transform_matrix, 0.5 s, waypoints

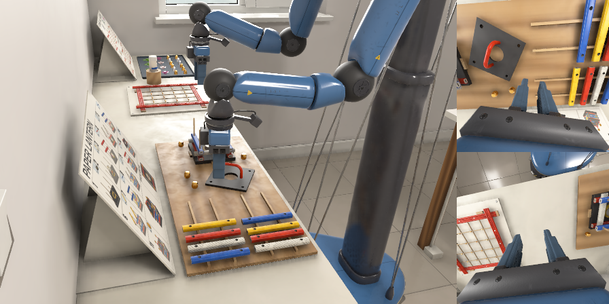R 451 -343 169, 1 0 -100, 0 100 0, 45. L 507 180 98, 0 0 -100, 24 97 0, 22. Base. Camera 721 1027 611, -24 -85 -47, -97 25 3
right matrix: -1.000 -0.003 0.006 0.451 -0.003 1.000 0.003 -0.343 -0.006 0.003 -1.000 0.169; gripper: 0.045
left matrix: -0.972 0.236 -0.004 0.507 0.236 0.972 -0.002 0.180 0.004 -0.003 -1.000 0.098; gripper: 0.022
base: 0.000 0.000 0.000

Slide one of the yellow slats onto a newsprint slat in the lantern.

left matrix: -1.000 -0.007 -0.001 0.544 -0.007 1.000 -0.001 0.287 0.001 -0.001 -1.000 0.066
